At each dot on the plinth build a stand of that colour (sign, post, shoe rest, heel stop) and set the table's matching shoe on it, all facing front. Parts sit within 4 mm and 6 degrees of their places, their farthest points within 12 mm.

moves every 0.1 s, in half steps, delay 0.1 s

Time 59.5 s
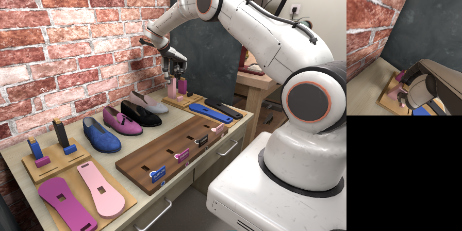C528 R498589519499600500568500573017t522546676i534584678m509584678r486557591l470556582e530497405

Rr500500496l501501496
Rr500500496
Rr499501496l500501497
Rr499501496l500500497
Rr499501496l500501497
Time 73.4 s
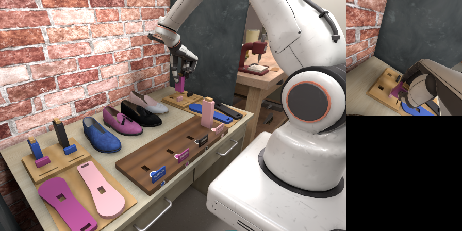C528 R507582498494599508568498574016t522549676i533587677m508586678r486560580l469559572e540470387

R486498372496502499500
R488504373t501527490r500501499
R488510373
R488512373
R490512373
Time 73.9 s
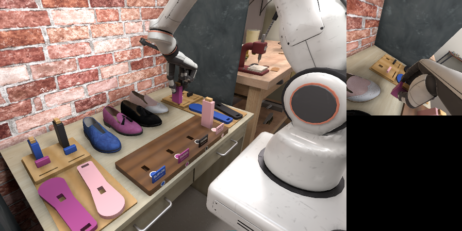C528 R503584463494599508568498573016t521549676i533587677m508586678r486561579l469559572e543459368

R489514377
R490514375
R488514375
R488516373
R488518373
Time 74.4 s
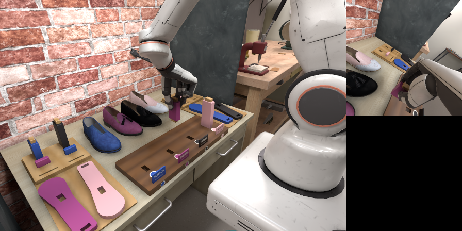C528 R499588429494599508568498573016t521549676i533587677m508586678r486561579l469559572e545453354

R489516379496500501500
R489516387
R491516398
R493516419
R494512443
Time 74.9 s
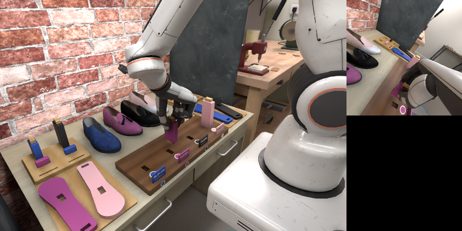C528 R496592401493599508568498573016t521549676i533587677m508586678r486561579l469559572e546452345

R498506471
hold
hold
hold
R500498500t501526491i499488496m500484493
